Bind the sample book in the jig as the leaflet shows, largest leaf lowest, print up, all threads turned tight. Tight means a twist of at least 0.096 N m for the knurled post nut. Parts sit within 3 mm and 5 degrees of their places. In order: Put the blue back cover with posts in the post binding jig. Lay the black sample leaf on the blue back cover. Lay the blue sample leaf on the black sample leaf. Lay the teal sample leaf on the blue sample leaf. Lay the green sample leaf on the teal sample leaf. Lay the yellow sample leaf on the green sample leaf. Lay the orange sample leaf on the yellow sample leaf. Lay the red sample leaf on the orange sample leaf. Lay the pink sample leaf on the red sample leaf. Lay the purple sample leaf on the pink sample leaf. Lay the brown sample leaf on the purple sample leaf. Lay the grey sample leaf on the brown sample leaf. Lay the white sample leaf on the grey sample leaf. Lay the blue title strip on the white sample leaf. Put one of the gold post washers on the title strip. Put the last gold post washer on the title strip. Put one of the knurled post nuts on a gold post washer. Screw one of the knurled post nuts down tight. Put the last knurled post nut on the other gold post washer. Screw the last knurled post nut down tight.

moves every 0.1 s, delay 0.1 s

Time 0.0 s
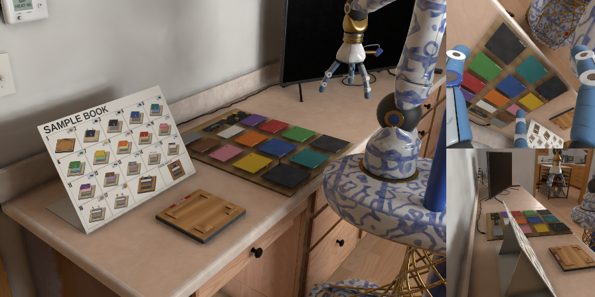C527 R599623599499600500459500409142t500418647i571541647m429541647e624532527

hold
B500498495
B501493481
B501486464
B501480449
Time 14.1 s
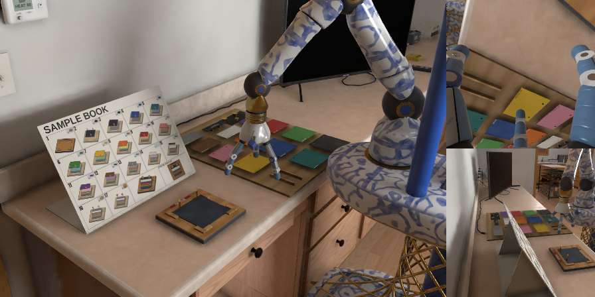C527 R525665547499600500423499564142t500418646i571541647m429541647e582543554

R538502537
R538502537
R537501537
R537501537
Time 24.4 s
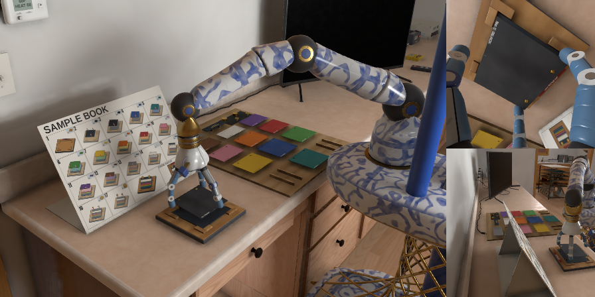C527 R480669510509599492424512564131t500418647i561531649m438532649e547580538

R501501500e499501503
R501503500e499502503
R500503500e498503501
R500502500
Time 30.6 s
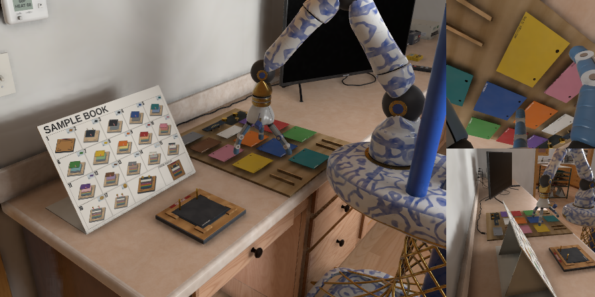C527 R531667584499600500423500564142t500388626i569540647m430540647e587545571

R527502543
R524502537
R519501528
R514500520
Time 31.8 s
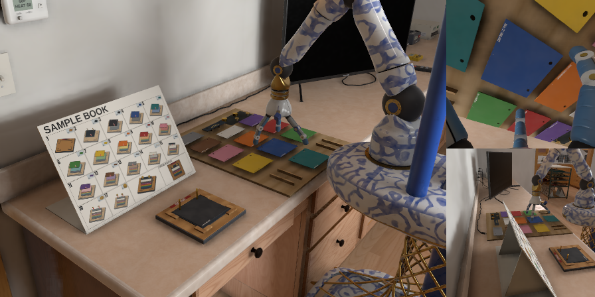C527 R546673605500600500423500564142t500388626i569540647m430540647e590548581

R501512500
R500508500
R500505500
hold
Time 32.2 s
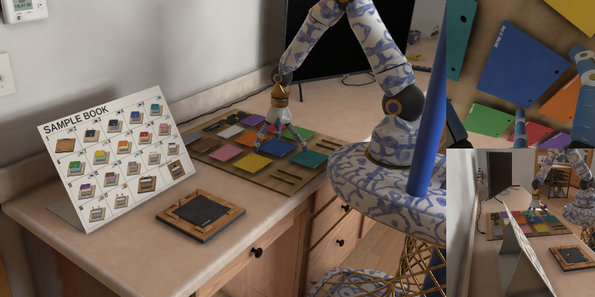C527 R546678605500600500423500564142t500388626i569540647m430540647e588549582

hold
hold
Ri494496501m505498500
Ri487493504m512493504
Ri487493503m513493503
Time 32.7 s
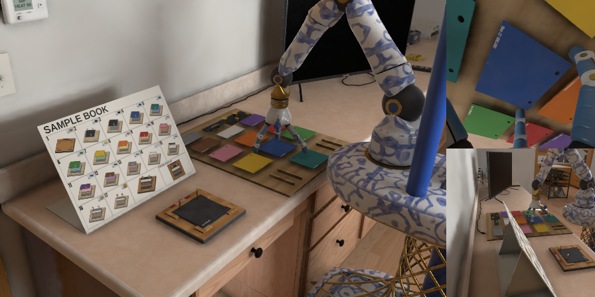C527 R546678605500600500423500564142t500388626i568539647m432539647e588550583

Ri488494502m512493502
Ri487494502m513494502
Ri485494502m518494502
Rm522496502
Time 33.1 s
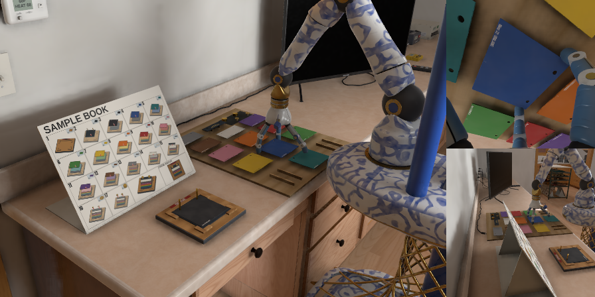C527 R546678605500600500423500564142t500388626i561532649m438532649e588550583

Ri485497502
Rm520497502
hold
hold
R500494500
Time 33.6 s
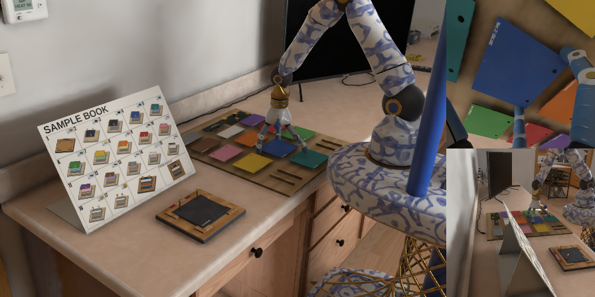C527 R546678605500600500423500564142t500388626i562531649m440532649e588550583

R500487500
R500481500
R500477500
R500477500
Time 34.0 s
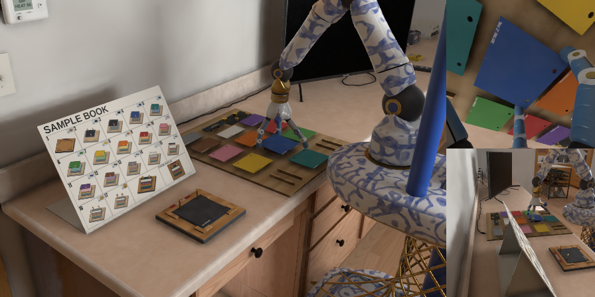C527 R546672605500600500423499564142t500388626i563531649m440532649e590547580

R500480500
R500488500
hold
hold
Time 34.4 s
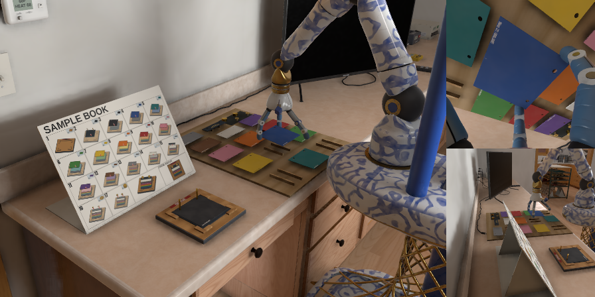C527 R546665604500600500423500564142t500388626i563531649m440532649e595543577

hold
R493499490500500499500
R485499478
R478499468499500499500
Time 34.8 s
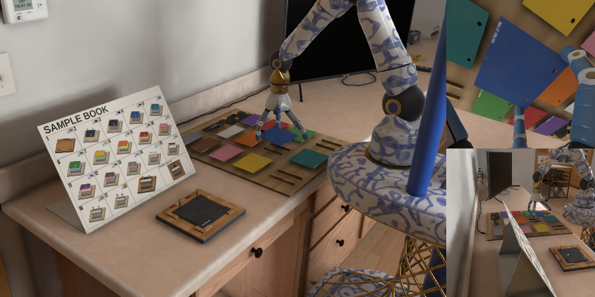C527 R544665602500600500423500564142t500388626i563531649m440532649e594544576

R475499462
R473499459
R471499457
R471499457499500500500
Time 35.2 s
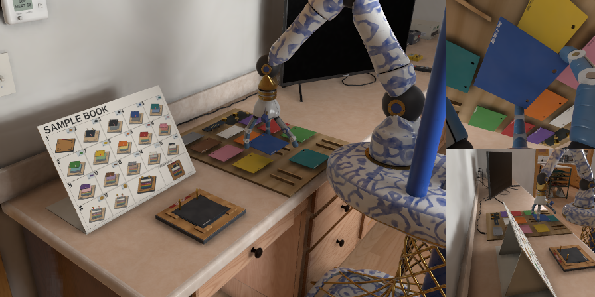C527 R533665585501600499423501564142t500388626i563531649m440532649e588544571

R471499458e483507491
R471499457499500499500
R472499458
R471499457499499500500
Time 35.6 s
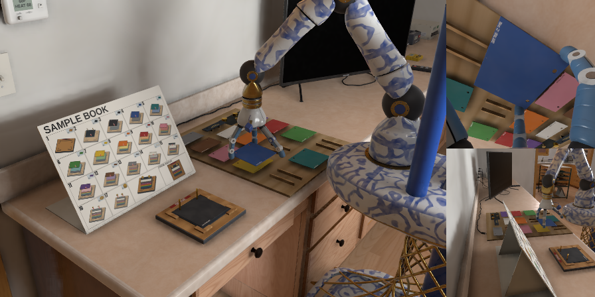C527 R518664564503600498424503564142t500388626i563531649m440532649e577548564

R472498458
R472499458499500500500
R471499457499500500500
R470499457
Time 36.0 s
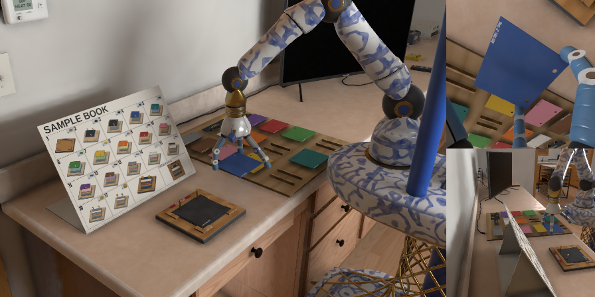C527 R507664548504600498423504564142t500388626i563531649m440532649e571552559

R471499458499500500500
R472499459
R472499458
R471500457
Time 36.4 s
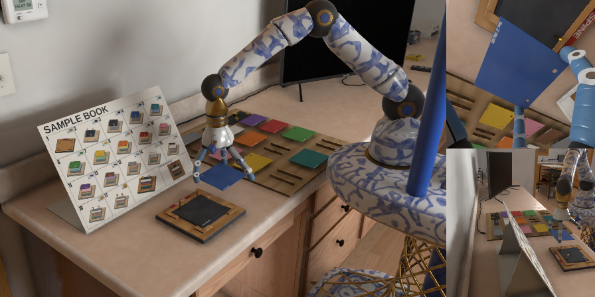C527 R493663527505600497423506564142t500388626i563531649m440532649e559562548

R472502459499500500500
R477505466
R483507474
R489507484
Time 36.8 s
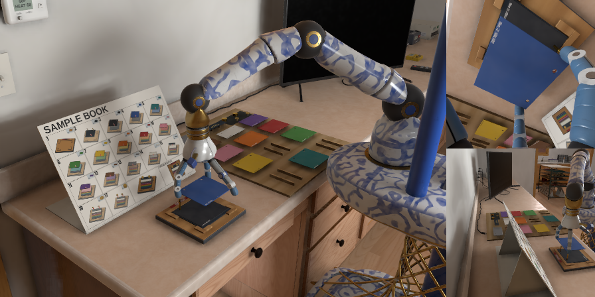C527 R483665512506600496423507564142t500388626i563531649m440532649e551573539

R495507493
R498506498
R500504499
R500504500
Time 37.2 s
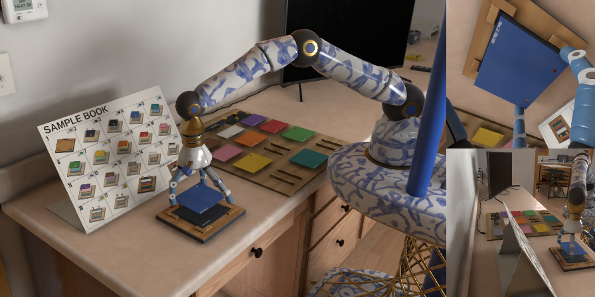C527 R481668510505600496423507564142t500388626i563531649m440532649e549576538

R500503500
R500503500
R500503500
hold
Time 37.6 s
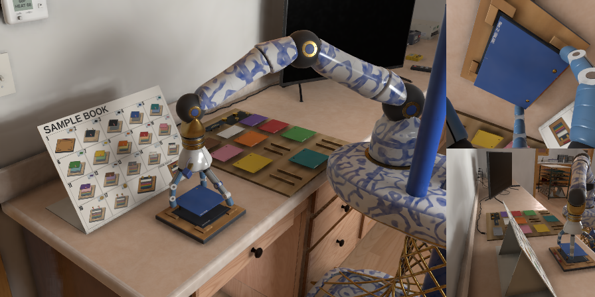C527 R481669509505600496423506564142t500388626i563531649m440532649e549576537

hold
hold
R501501501
R501503501
R500503500
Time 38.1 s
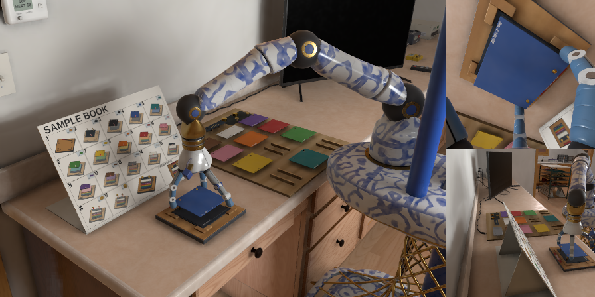C527 R481670510505600496423506564142t500388626i563531649m440532649e549577537

R500503500
R500503500
R501502500
hold
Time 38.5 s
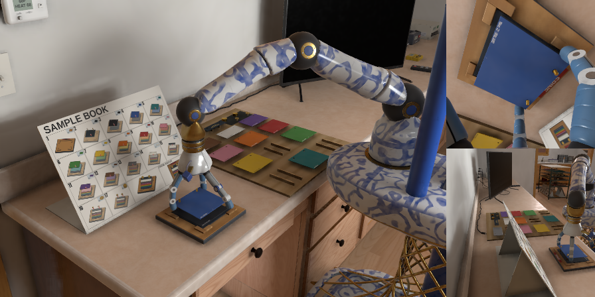C527 R481671510505600496423506564142t500388626i563531649m440532649e549577537

hold
hold
R500502500
R500504500500499500500
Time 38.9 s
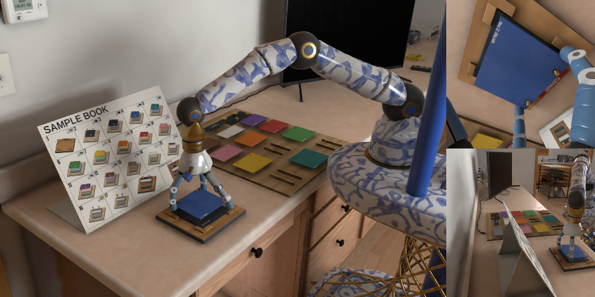C527 R481672510505600496423506564142t500388626i563531649m440532649e549577537

R499505500
R499504500
R500504500
R500504500
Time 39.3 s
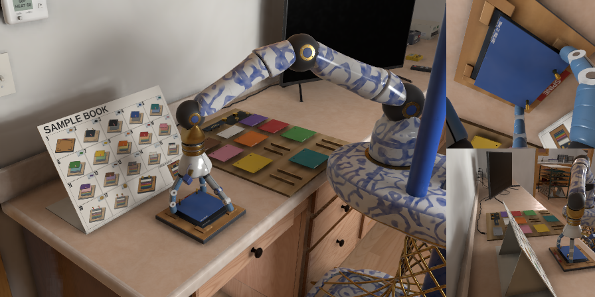C527 R481674510505600496423506563142t500388626i563531649m440532649e548579537

hold
hold
hold
Ri501501501m498501501
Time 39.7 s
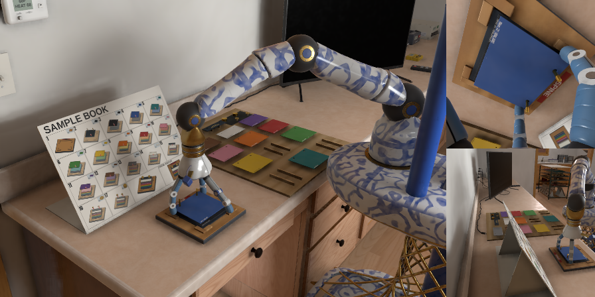C527 R481675510505600496423506563142t500388626i563531649m440532649e548579537

Ri499499502m501499502
Ri496498503m503498503
Ri496498503m503499503
Ri498500502m501501502
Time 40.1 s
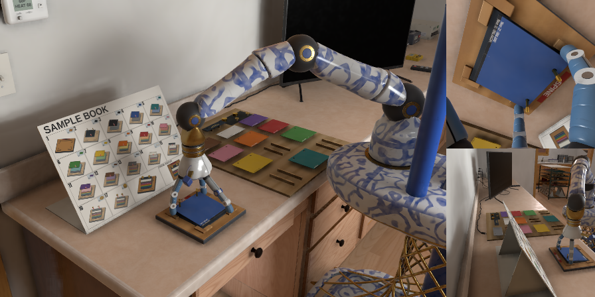C527 R481675510505600496423506563142t500388626i564531650m438531651e548579537

Ri503503500m496505499
hold
Ri508505496m491506496
Rm493503497
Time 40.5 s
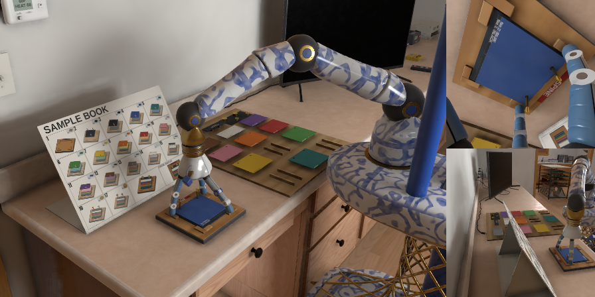C527 R481675510505600496423506563142t500388626i567534650m434536650e548579537

Ri504503498m496502498
Ri500503499
Ri498503499m501501499
Ri498503499m501502499
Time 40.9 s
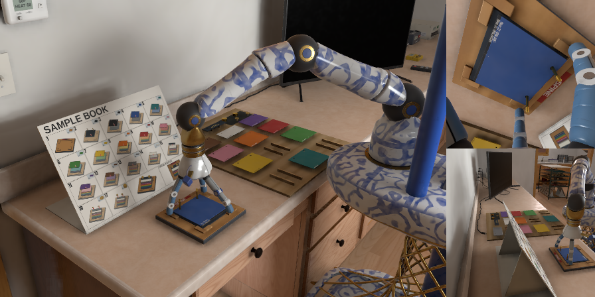C527 R481675510505600496423506563142t500388626i571537648m430538648e548579537

R501496500500500501500
R501491500
R500484500502500502500
R500479500503501502500
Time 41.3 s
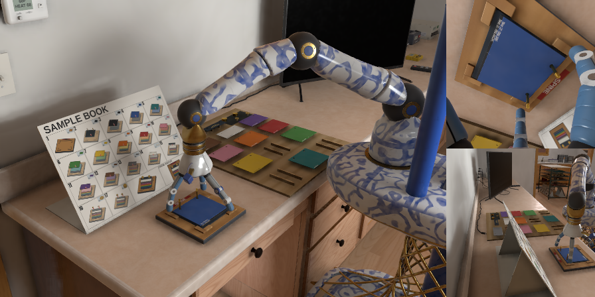C527 R481671510503600497423504563142t500388626i569540647m431540647e549576537

R503479497502501502500
R504482495502500502500
R503490496
R501496498
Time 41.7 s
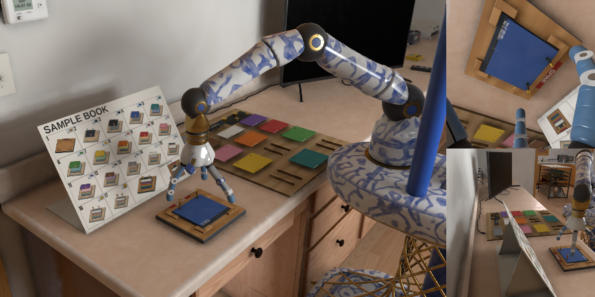C527 R482664508500600500423500564142t500388626i569540647m431540647e552572536

hold
hold
R510500508e505490510
R521501518
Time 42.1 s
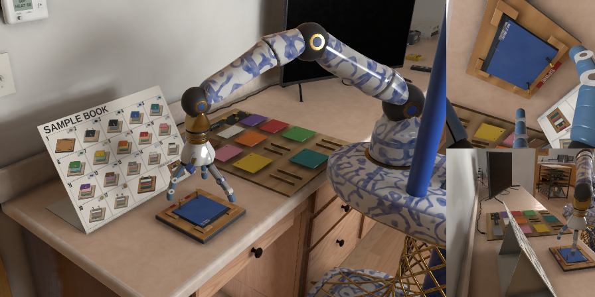C527 R483664508501600500423500564142t500388626i569540647m431540647e552571535

R531501527
R538501532
R541501535
R543501536
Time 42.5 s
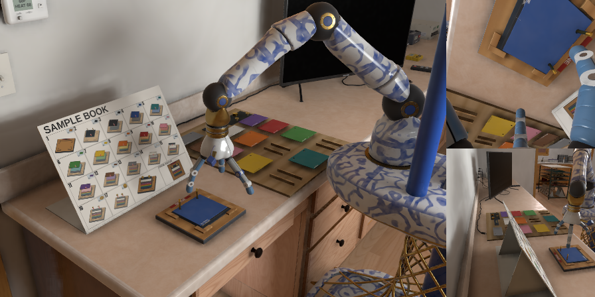C527 R499665523500600500423500564142t500388626i569540647m431540647e563557545

R542501536
R542501536
R541501536
R542502536
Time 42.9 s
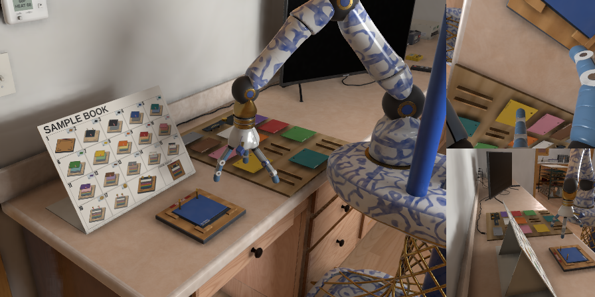C527 R515665536499600500423500564142t500388626i569540647m431540647e572549550

R542502536
R541501535
R541501536
R541502536
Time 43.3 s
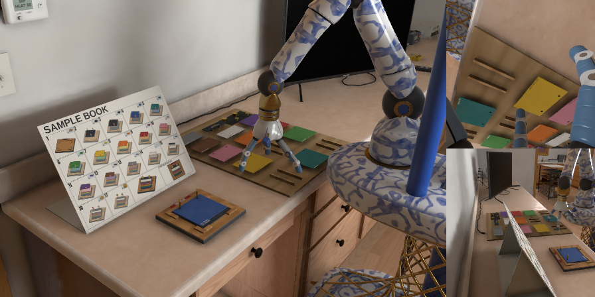C527 R536666554500600500423500564142t500388626i569540647m431540647e587540556

R541502535500501499500
R541501535
R541501536
R541502536
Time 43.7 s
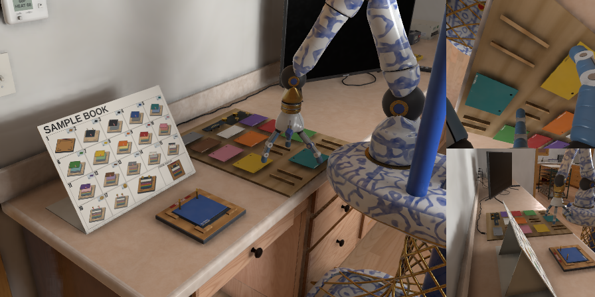C527 R552667567500600500423500564142t500388626i569540647m431540647e595537559

R538502533
R534501529
R527501523
R518500516
